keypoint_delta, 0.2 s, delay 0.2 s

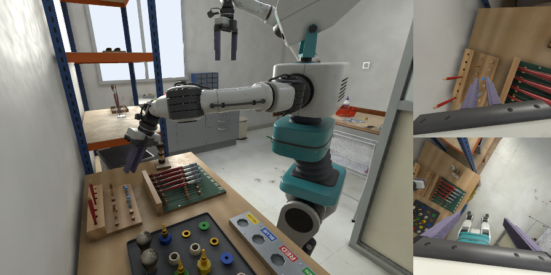R 95 -22 1067, 0 100 0, 62 0 78, 128. L -309 388 718, -44 89 -14, 52 38 77, 20. Base. Camera 1316, -1 34 94, 100 2 0

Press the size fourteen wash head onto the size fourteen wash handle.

R500500500 L468498488488495519506506507 B500500500
